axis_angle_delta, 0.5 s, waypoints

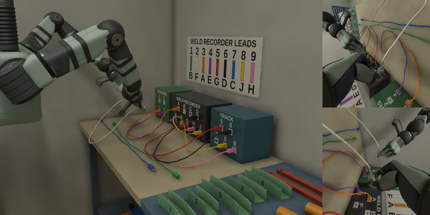R 563 96 141, 65 24 -73, 0 95 31, 4, tips 13 27 105, 13 49 106, 5 38 55, -8 36 48. L 563 245 158, 64 16 -75, 0 98 21, 3, tips 13 -28 105, 13 -50 106, 6 -38 55, -8 -36 49. Base. Camera 59 -1121 466, 43 87 -24, 90 -44 0

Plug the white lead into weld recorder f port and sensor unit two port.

right position: 0.3 0.1 -0.2; gripper: 0.0; thumb: 0.1 0.9 -0.2; index: 0.1 -0.9 -0.3; middle: 0.0 0.0 0.0; ring: 0.0 0.0 0.0
left position: 0.3 0.1 -0.2; gripper: 0.0; thumb: 0.1 -0.8 -0.2; index: 0.1 0.9 -0.2; middle: 0.0 0.0 0.0; ring: 0.0 0.0 0.0
base: 6.6 0.1 -0.1
